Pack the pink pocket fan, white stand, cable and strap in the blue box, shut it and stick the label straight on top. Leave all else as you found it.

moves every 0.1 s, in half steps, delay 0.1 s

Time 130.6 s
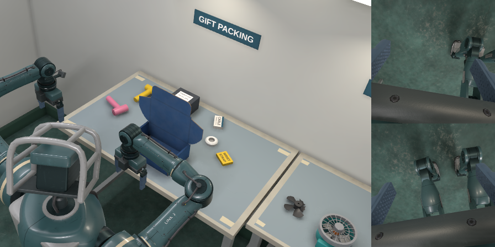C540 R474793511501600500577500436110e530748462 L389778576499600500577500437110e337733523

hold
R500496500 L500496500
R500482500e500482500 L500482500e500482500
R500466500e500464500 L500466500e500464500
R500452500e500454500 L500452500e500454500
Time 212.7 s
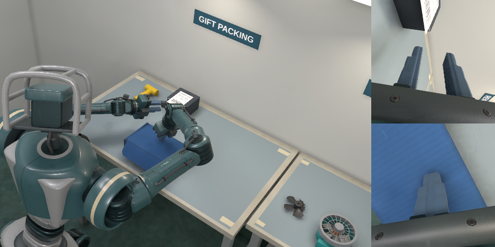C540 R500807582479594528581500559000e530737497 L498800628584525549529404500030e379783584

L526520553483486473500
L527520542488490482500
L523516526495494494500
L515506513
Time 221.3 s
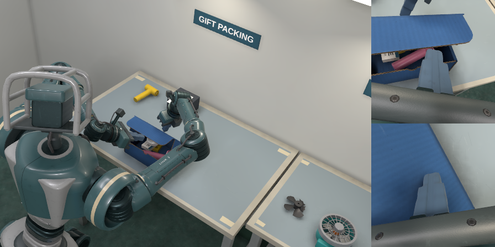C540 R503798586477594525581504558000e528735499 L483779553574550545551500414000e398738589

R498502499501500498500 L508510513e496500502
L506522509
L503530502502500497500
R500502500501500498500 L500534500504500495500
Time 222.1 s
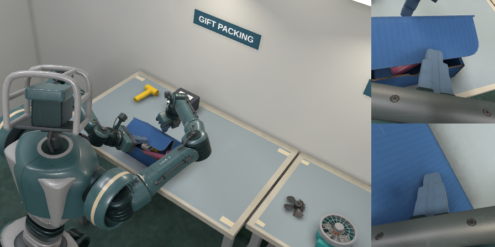C540 R503798586479594527581502558000e528734498 L485789556577544546552500414000e399747589

R500500500 L509532514507498490500
R497502500501500498500 L513530517506500492500
L513526519503500492500
L513522519502500494500
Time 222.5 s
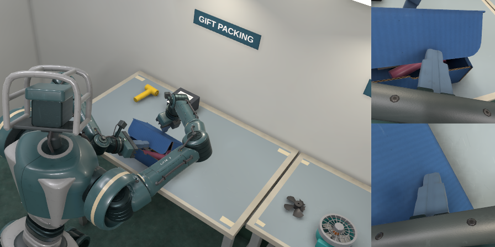C540 R503798586480594528581500558000e529734498 L487795559579537548552500414000e399752589

L511516515502500497500
R498500499 L508512513
L507506510e503494500
R498502499 L506504509
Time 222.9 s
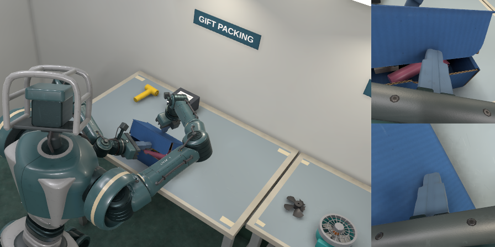C540 R503798585480594528581500558000e529734498 L489798561580534549552500414000e399754589

hold
hold
hold
R498504499 L500502500
R500508497 L498504499
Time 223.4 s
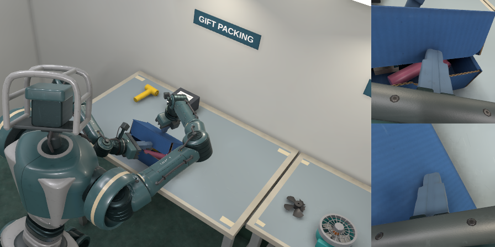C540 R503798585480594528581500558000e529733498 L490799562580534549552500414000e399753589

R500510497 L498508499
R500512497499502502500 L498510499
R500512497 L498512499
R498514496 L498514499
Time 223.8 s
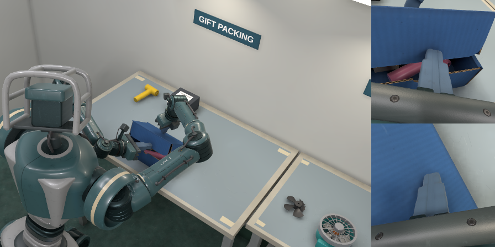C540 R502799585479594528581500558000e529734497 L489800562580535548552500414000e399755589

R498514496 L498518499
R498514496498500499500 L498520499
R498514496 L498516499499500502500
R498514496 L498510499498500503500
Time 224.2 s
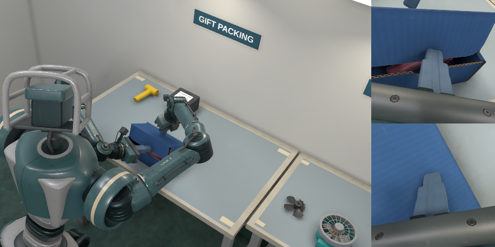C540 R502800584479594528582501558000e529734497 L489804561580535548552500414000e399758589

R498514496 L498506499496498505500
R498516496 L498502499497498508500
R498518496 L497498498497500508500
R498520496 L496496495495500506500e504484501
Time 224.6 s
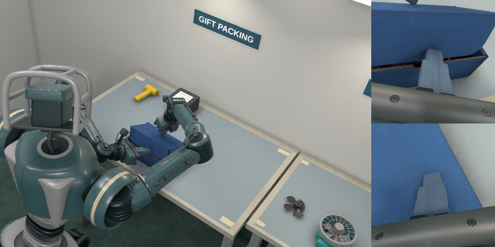C540 R501801584479594529582500558000e530735497 L488806560579539548552500415000e400758588

R497518498 L491496489
R498514499 L484494478
R498512499 L471486472
R498518499 L464476474
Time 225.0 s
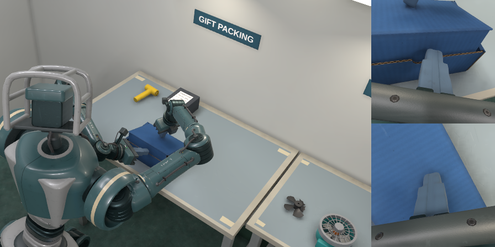C540 R501804583479594528582501558000e530736497 L486805558577542547552500415000e400756589

R498520499 L470476501494498498500e473482510
R498522499 L481480533486496492530
R500522500 L494488570478492486500
R500518500 L504492594471490482500e403490514
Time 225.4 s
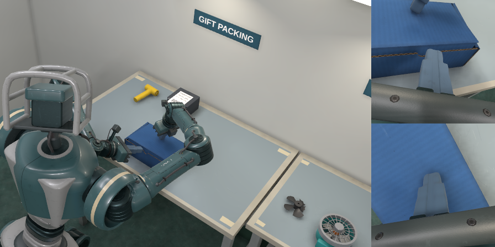C540 R500807583479594528582501558000e530737497 L480800558578543546553494416000e394754590

R500514500e498500503 L508498605468490479500e409492506
R500512500 L513500605468490479500e426498501
L517500603468490479500e442504498
L522500602468488479500e462508497
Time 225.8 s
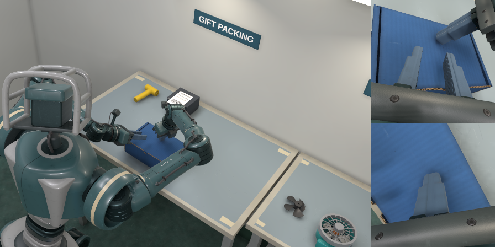C540 R500808583480594528582500558000e530737497 L482799578580541543557469424030e376753592

L526498600471488479500e480510498
L530496598471488479500
L534498596469488478500
L536496593470488476500
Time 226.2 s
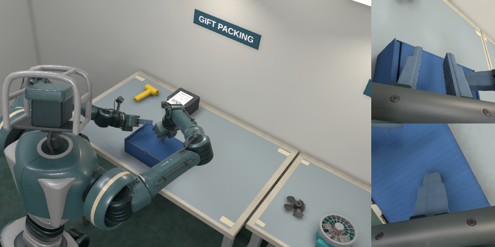C540 R500808583480594528582500558000e530737497 L488799602583538541556442441030e371756591

L538496587472488477500e526524499
L539496583472486477500e536524499
L538496574473486476500e535532496
L532500565473486476500e532536493
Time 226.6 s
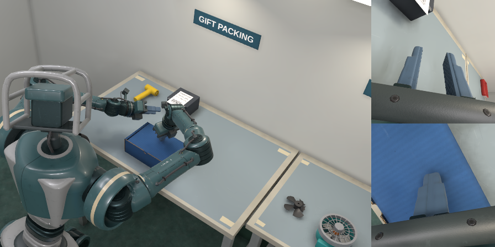C540 R500808583480594528582500558000e530737497 L496798621585533541549423461030e377762591

L523502556473484476500e529540491
L517504544473484476500e521544488
L511506533474484474500
L505508524476484475500
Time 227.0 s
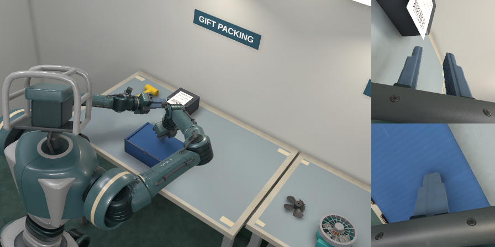C540 R500808583480594528582500558000e530737497 L500798631585527545539410480030e381768589

L499510519476484475500e507570473
L498512516476484475500e507576466
L504518518476484475500e521574461
L514520522478484476500e538566458
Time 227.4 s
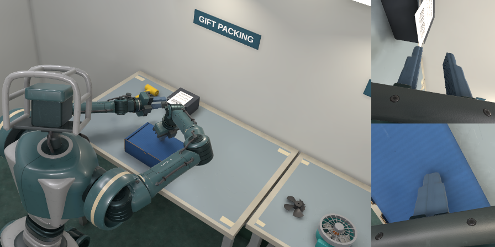C540 R500808583480594528582500558000e530737497 L501801635584520551521402504030e385785582

L521520522485488484500
L520516520493494493500
L513506512
L505502504
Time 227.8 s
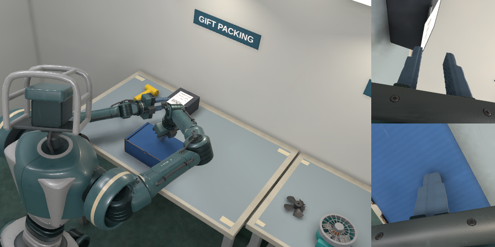C540 R500808583480594528582500558000e530737497 L504804639582517555511402514030e391791578

hold
hold
R502496501498498499500 L506504505
R504476501495496496514 L513508507
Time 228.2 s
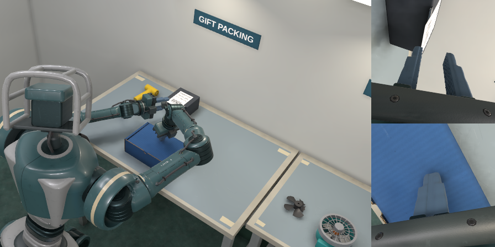C540 R500808582480594528581500558000e530737497 L505805640582517555511402514030e392791577

R513446502491488491500 L523510509
R520428502486480485500 L527508510500502500500
R523430502481476482500 L531510512
R525444503480476480500e455466532 L525512513
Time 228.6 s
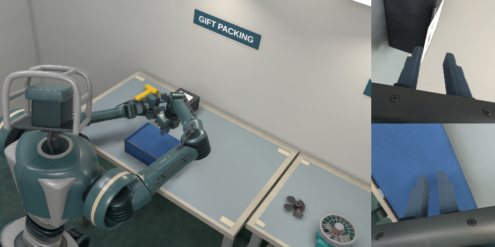C540 R504795583486598516574499568014e525731501 L510807642582517554511402514030e400789577

R526452502481476482500 L519506511
R525456503483478483500 L510502507500500500470
R520468502486482485500 L505500504
R513480502491488489500
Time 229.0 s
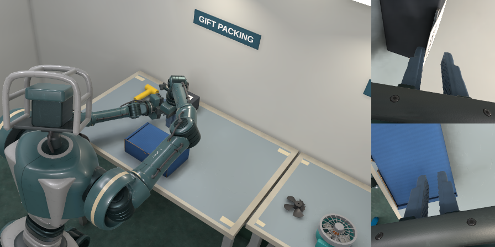C540 R509786583497600502562500579014e516727507 L513808644582517554511402514015e404787576

R507490500495494494500
hold
hold
L500500500
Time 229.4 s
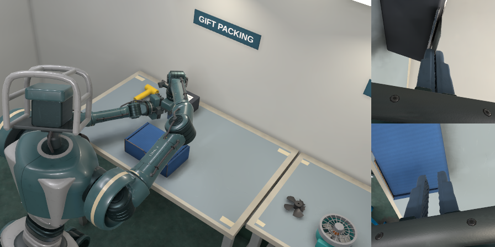C540 R510784583499600500560500580014e514727508 L513807644582517554511402514000e404787576

L500494500
L500484500
L500466497
L496452495
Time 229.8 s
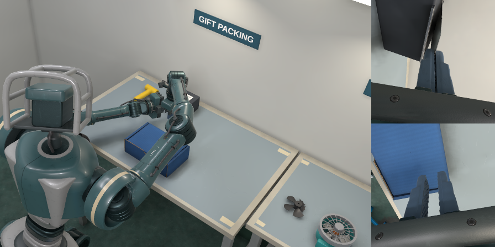C540 R510784583499600500560500580014e515727508 L513804644582517554511402514000e403786577

L491444489
L486444478e464480523
L480452459e454490519
L476464441499502502500e451506509
